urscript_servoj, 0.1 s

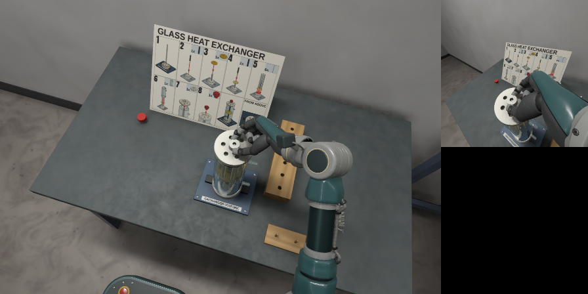R joints 38 51 -12 95 98 -80 17, 535 -205 302, -24 67 -70, 94 35 2, 10, tips 15 30 124, 15 65 126, 7 45 63, -10 43 56, -22 42 51. Torso joints 665. Base. Camera 205 -235 918, 45 9 -89, 28 -96 4
servoj([0.6714, 0.8886, -0.2026, 1.6634, 1.7174, -1.4025, 0.3042])
rq_move(229)
set_thumb([0.015, 0.030, 0.124])
set_index([0.015, 0.065, 0.126])
set_middle([0.007, 0.045, 0.063])
set_ring([-0.010, 0.043, 0.056])
set_little([-0.022, 0.042, 0.051])
set_torso([0.665])
set_base([0.000, 0.000, 0.0000])

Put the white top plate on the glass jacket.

servoj([0.6665, 0.8872, -0.2025, 1.6602, 1.7164, -1.3999, 0.2978])
rq_move(255)
set_thumb([0.017, 0.044, 0.120])
set_index([0.017, 0.050, 0.121])
set_middle([0.007, 0.044, 0.063])
set_little([-0.022, 0.042, 0.050])
set_base([0.000, 0.000, -0.0002])
